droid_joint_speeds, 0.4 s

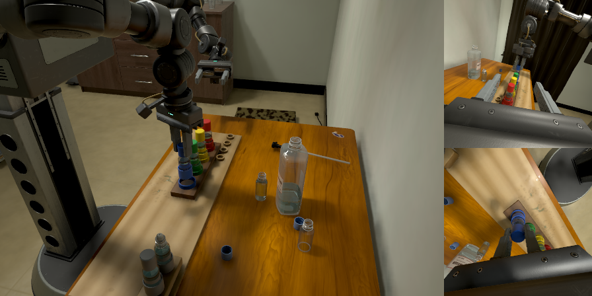R joints 104 14 -115 106 -66 7 113, 486 -112 142, 0 0 -100, -93 38 0, 25. L joints 59 66 -96 111 10 36 -120, 453 191 200, 17 -99 -1, -99 -17 1, 70. Torso joints 705. Base. Camera 794 -728 590, -27 79 -55, 95 31 -2

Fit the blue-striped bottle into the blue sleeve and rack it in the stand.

[-0.06, -0.02, -0.02, -0.05, 0.02, -0.04, -0.03, 0.91, 0.00, 0.00, 0.00, 0.00, 0.00, 0.00, 0.00, 0.36, 0.000, 0.000, 0.000, 0.000]
